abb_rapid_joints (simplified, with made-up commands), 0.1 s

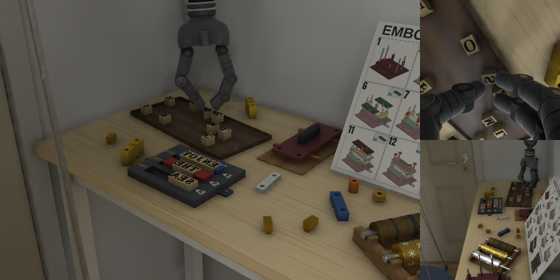R joints 84 10 -128 72 -58 9 -137, 788 -63 48, -11 -9 -99, 38 -92 4, 11, tips 0 -17 177, 15 15 178, -15 16 178. Torso joints 893. Base. Camera -155 -378 423, 86 28 -43, 31 -95 -2
MoveAbsJ [83.7,9.7,-128.1,72.3,-58.1,8.7,-136.6], v10, fine, tool0;
g_MoveTo 10.6;
Set_thumb [0.0,-17.4,176.5];
Set_index [15.2,15.4,177.8];
Set_middle [-15.2,16.0,177.5];
Set_torso [893.4];
Set_base [0.0,0.0,0.0];

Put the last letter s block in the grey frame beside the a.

MoveAbsJ [83.3,9.6,-128.2,71.9,-57.7,8.6,-136.7], v40, fine, tool0;
Set_thumb [0.0,-17.6,176.5];
Set_index [15.2,15.5,177.8];
Set_middle [-15.2,16.1,177.5];
Set_base [0.0,-0.1,0.0];
